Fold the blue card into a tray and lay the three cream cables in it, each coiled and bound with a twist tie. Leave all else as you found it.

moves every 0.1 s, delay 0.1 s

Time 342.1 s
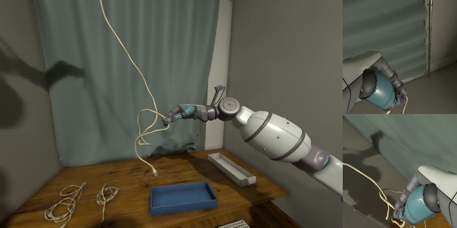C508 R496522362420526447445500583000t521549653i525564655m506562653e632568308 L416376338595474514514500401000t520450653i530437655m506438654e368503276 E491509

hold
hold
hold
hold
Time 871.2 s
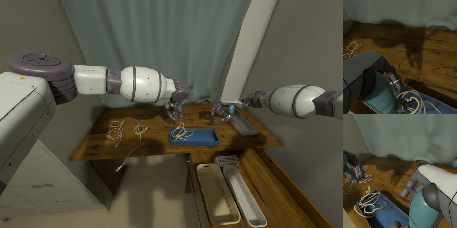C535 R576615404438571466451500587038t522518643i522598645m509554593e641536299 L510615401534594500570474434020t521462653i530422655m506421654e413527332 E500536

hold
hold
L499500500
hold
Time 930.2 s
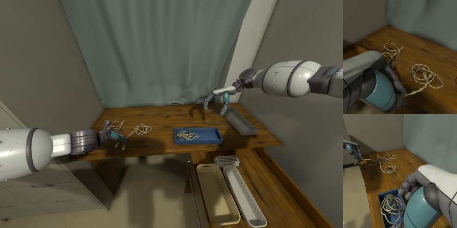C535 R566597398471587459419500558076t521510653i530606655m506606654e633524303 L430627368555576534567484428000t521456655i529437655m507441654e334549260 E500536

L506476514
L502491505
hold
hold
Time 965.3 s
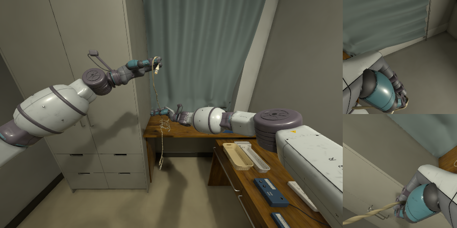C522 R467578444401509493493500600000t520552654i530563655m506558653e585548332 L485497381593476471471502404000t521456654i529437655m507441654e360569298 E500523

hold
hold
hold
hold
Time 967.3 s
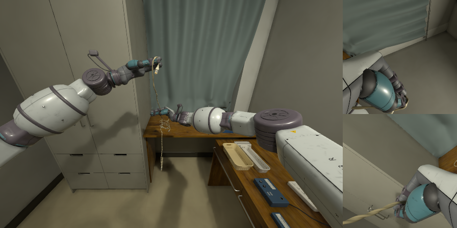C522 R467578444401509493493500600000t520552654i530563655m506558653e585548332 L485497381593476471471502404000t521456654i529437655m507441654e360569298 E500523

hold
R500499501500501500500
R500499503501502500500
R500498505502503501500e499503500
R500497507502504501500e498503501
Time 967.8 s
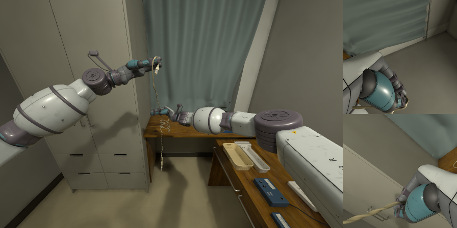C522 R467578445401509495495499600000t520552654i530563655m506558653e585549332 L485497381593476471471502404000t521456654i529437655m507441654e360569298 E500523

R500495509502505501500e499505500
R501497510502506501500e500509500
R502498511502507501500e500511500
R503500511501507501500e500512500
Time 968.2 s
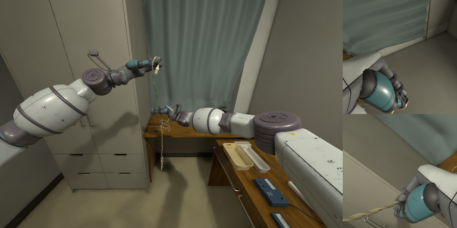C522 R467577449400507503503496600000t520552654i530563655m506558653e585550332 L485497381593475471471502404000t521456654i529437655m507441654e360569298 E500523

R503501511500507500500e501513499
R503502511500507499500e501515499
R503504510499507499500e501516499
R503505509498506498500e501516499
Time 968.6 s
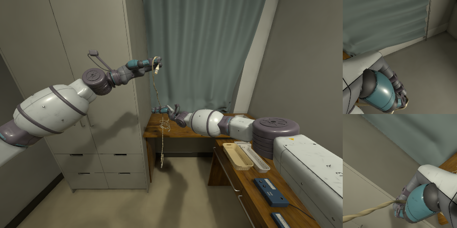C522 R468577454401508513513496599000t520552654i530563655m506558653e585555332 L485496381593476471471502404000t521456654i529437655m507441654e360569298 E500523

R502507507497505498500e500517498
R502508505497503497500e500517498
R501509502497501497500e500517498
R500510500496500497500e501517498
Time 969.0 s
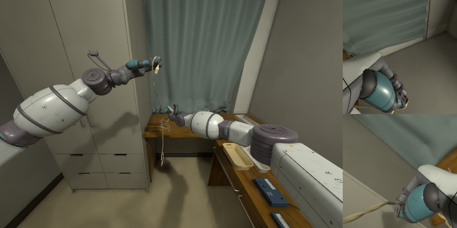C522 R469580456402512518518499598000t520552654i530563655m506558653e585562331 L485496381593476471471502404000t521456654i529437655m507441654e360569298 E500523

R498508497496498498500e501517498
R497505494497496499500
R496504490497494499500e501516496
R496503488498493500500e501514497
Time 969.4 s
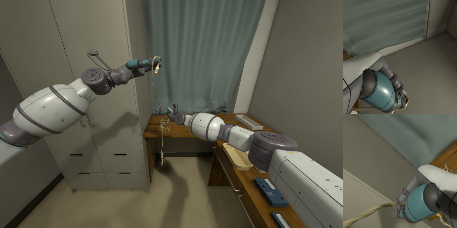C522 R468584454402516514515504599000t520552654i530563655m506558653e585568330 L485496381593476471471502404000t521456654i529437655m507441654e360568298 E500523

R497496489500493501500e501512497
R497499489500493501500e501515497
R498496489501493502500e501515497
R498493490502493503500e501513497
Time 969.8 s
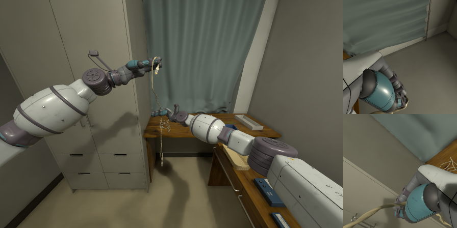C522 R467583450401515504505505600000t520552654i530563655m506558653e586574329 L485497381593475471471502404000t521456654i529437655m507441654e360569298 E500523

R499492490502494503500e500511497
R499493491502495503500e500510497
R500492493503495503500e500508498
R500496494502496503500e500508499
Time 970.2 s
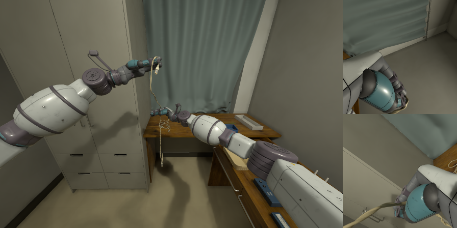C522 R466580445401511497497502600000t520552654i530563655m506558653e586578328 L485496381593476471471502404000t521456654i529437655m507441654e360569298 E500523

R501496496501497502500e500506499
R501496498501498501500e500503499
R500498499e499501499
Re499501500 L500501500
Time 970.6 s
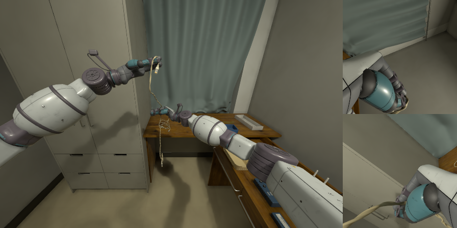C522 R467578443401509493493500600000t520552654i530563655m506558653e587580327 L485496381593476471471502404000t521456654i529437655m507441654e360568298 E500523

hold
hold
hold
hold
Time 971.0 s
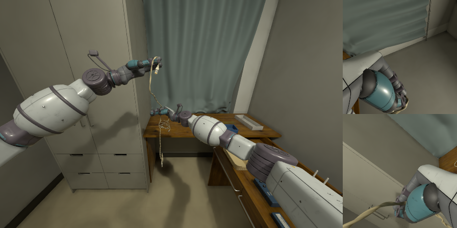C522 R466578443401509493493500600000t520552654i530563655m506558653e586580327 L485497381593475471471502404000t521456654i529437655m507441654e360569298 E500523

hold
hold
R502478515500503496500e495475507 L498520486501502506500
R504456530501505490500e489446514 L497541473502504512500
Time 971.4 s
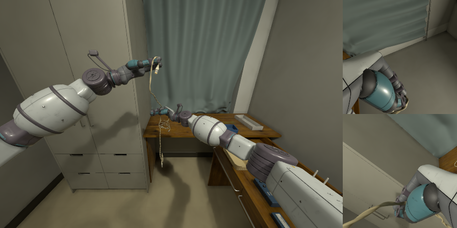C522 R466578444401509493493501600000t520552654i530563655m506558653e586580327 L484497381593476471471502404000t521456654i529437655m507441654e360569298 E500523

R503439533501504485500e484426516 L494549469503504515500
R501446526500503480500e480424512 L493551473503504516500
R503445520501503476500e478423508 L494551481503503517500
R506442515501502472500 L496550489503502519500
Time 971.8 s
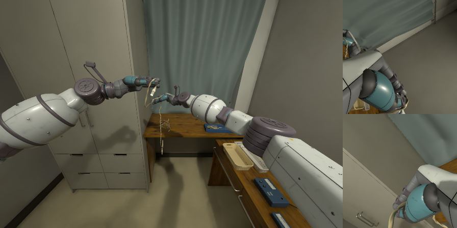C522 R468556457405531498498500600000t520552654i530563655m506558653e580556333 L483519369594497465465499406000t521456654i529437655m507441654e353570289 E500523

R509445508500501470500 L495551496503500519500
R509445500500501469500 L493550501504499519500
R510445491501501469500 L489549508504497518500e492489491
R511445483501500469500 L487547515504495517500
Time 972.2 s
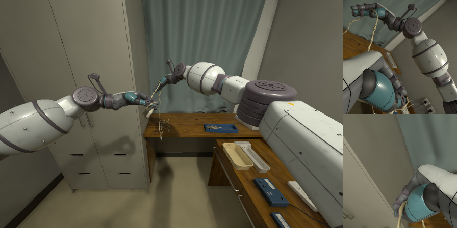C522 R473535459425566500500500600000t520552653i530563655m506558653e567526333 L480541367591523466467494406000t521456654i529437655m507441654e348568283 E500523

R515448473500500470500e476440483 L485544524505492515500
R516453464500499471500e488442478 L486542532505490512500
R516459455500499475500 L487537541505489508500
R513464448500500480500 L490531547505489504500
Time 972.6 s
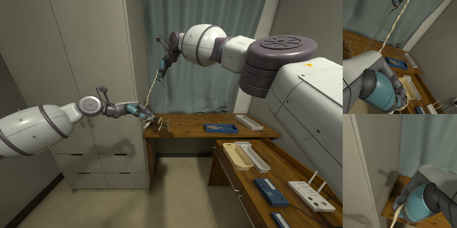C522 R480515447458591500500499600000t520552653i530563655m506558653e559501326 L474561379588542479479495402000t521456654i529437655m507441654e347565281 E500523

R510476443499500486500 L493524552503491500500
R505484439499499492500e537464471 L497514555502493497500e519511524
R500496437499499496500e540470471 L502504558502495497500e525508531
R494506435498499500500e540478473 L507494557501497497500e531505536
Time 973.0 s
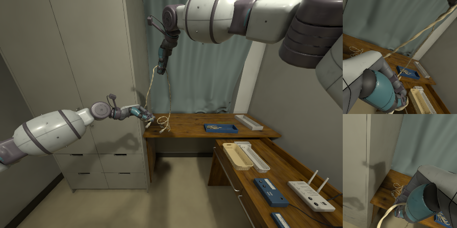C522 R484505423474596502501499600000t520552653i530563655m506558653e572483314 L471570401590542490489499401000t521456654i529437655m507441654e352569288 E500523

R487517438498496505500e541491480 L513484554501498497500e535501538
R482525444498492511500e543505488 L517477549500499496500e537497537
R478535453497489517500e545523499 L521470542500499494500e535495534
R477541462495486522500e545539508 L522465534500499493500e532493529
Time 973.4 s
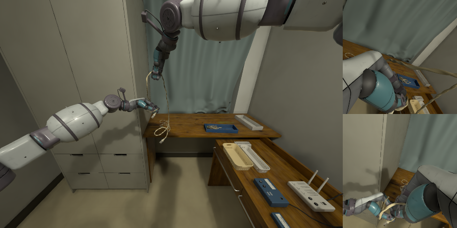C522 R480510402468595501497498600000t520552653i530563655m506558653e589477305 L475564420592539491490500400000t521456654i529437655m507441654e366571303 E500523

R479547473494484525500e542554516 L521461525500499492500e526491523
R480545481493484527500e538564520 L518457517499499491500
R483546490492487527500e531572522 L515460507499499492500
R486545497492489526500e523576522 L511461500500499492500
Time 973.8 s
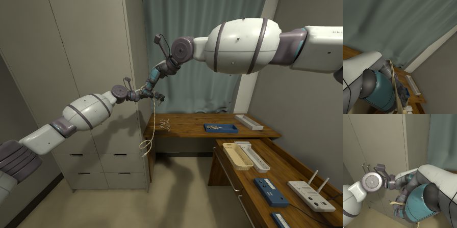C522 R468529388438577484475500597000t520552653i530563655m506558653e605495309 L484546432596527491491499400000t521456654i529437655m507441654e377567313 E500523

R490543504492492524500 L507461495500499492500
R493543509492496523500 L504464490499500493500
R496542513492498523500 L503464487499500493500
R499540516493499521500 L501466484500500494500
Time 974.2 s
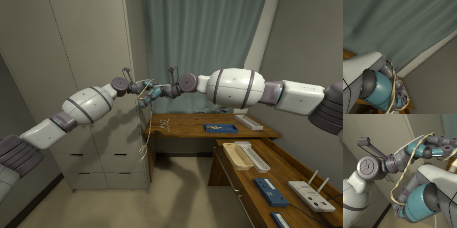C522 R464545391419551471467500594000t520552653i530563655m506558653e612525317 L487530429598517491491500400000t521456654i529437655m507441654e379564315 E500523

R502539519493500519500e500580506 L499468483500500494500
R503537520494500519500e495576502 L497467481500500494500e488490493
R504541528494502517500 L495466474499501495500e484487489
R505543538495503515500 L495461465499501495500e479484485
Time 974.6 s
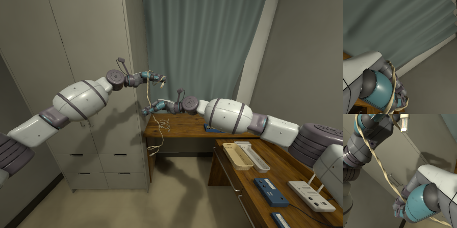C522 R464558397410529467466500594000t520552653i530562655m506558653e612556320 L487518423599510492492500400000t521456654i529437655m507441654e375560312 E500523

R506546545496505513500 L493461459499500496500e475482481
R505546547497505511500e464568499 L494465457500500497500e475482479
R504530534498504507500e472543498 L495473469
R502515514e487520498 L498490486
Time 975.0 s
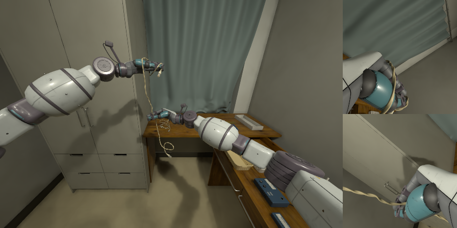C522 R467576417405510471471500596000t520552653i530562655m506558653e601584320 L485500405600503492492500400000t521456654i529437655m507441654e365553305 E500523

hold
hold
hold
hold
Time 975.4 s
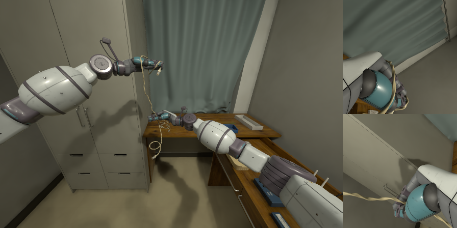C522 R467578419404509472472500596000t520552653i530562655m506558653e597589320 L485499404600504491491500400000t521456654i529437655m507441654e363551303 E500523

hold
L499499500
L499500500
hold
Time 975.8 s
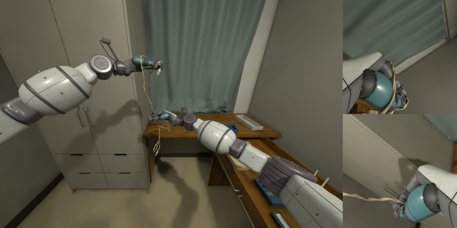C522 R467578419404509472472500596000t520552653i530562655m506558653e597589320 L484499404600504491491500400000t521456654i529437655m507441654e364551303 E500523

hold
hold
L500499500
hold
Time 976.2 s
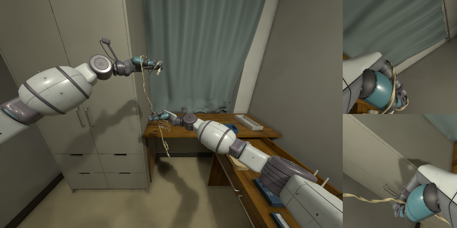C522 R467578419404509472472500596000t520552653i530562655m506558653e597589320 L484499404600504491491500400000t521456654i529437655m507441654e363551303 E500523

hold
hold
hold
hold
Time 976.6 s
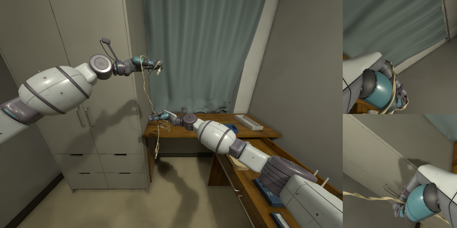C522 R467578419404509472472500596000t520552653i530562655m506558653e597589320 L484499404600504491491500400000t521456654i529437655m507441654e364551303 E500523

hold
hold
hold
hold
